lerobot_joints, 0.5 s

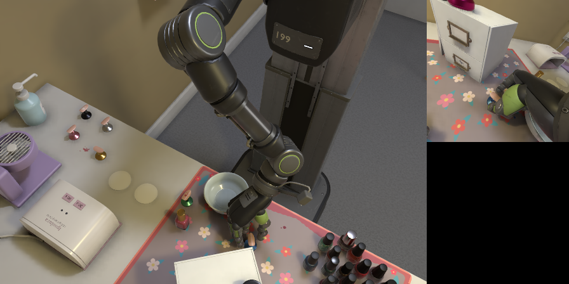R joints 94 -4 41 100 47 65 -4, 421 83 35, 17 34 -92, 76 -64 -9, 19, tips 16 26 114, 18 74 113, 7 50 71, -12 46 64, -26 44 58. Torso joints 820. Camera 754 191 876, -50 -31 -81, -52 85 0
{"j1.pos": 94.4, "j2.pos": -4.1, "j3.pos": 41.5, "j4.pos": 100.0, "j5.pos": 47.5, "j6.pos": 64.8, "j7.pos": -3.8, "grip.pos": 23, "thumb_x.pos": 16.3, "thumb_y.pos": 26.4, "thumb_z.pos": 113.6, "index_x.pos": 17.8, "index_y.pos": 73.8, "index_z.pos": 113.2, "middle_x.pos": 6.6, "middle_y.pos": 49.9, "middle_z.pos": 71.2, "ring_x.pos": -12.0, "ring_y.pos": 46.4, "ring_z.pos": 63.7, "little_x.pos": -26.0, "little_y.pos": 43.9, "little_z.pos": 58.4, "t1.pos": 820.4}

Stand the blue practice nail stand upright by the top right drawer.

{"j1.pos": 93.8, "j2.pos": -4.4, "j3.pos": 41.3, "j4.pos": 99.3, "j5.pos": 47.3, "j6.pos": 64.6, "j7.pos": -3.8, "grip.pos": 4, "thumb_x.pos": 16.3, "thumb_y.pos": 39.0, "thumb_z.pos": 113.2, "index_x.pos": 18.8, "index_y.pos": 65.1, "index_z.pos": 112.8, "middle_x.pos": 6.5, "middle_y.pos": 50.6, "middle_z.pos": 71.1, "ring_x.pos": -12.0, "ring_y.pos": 46.3, "ring_z.pos": 63.0, "little_x.pos": -26.0, "little_y.pos": 43.7, "little_z.pos": 58.7, "t1.pos": 820.4}
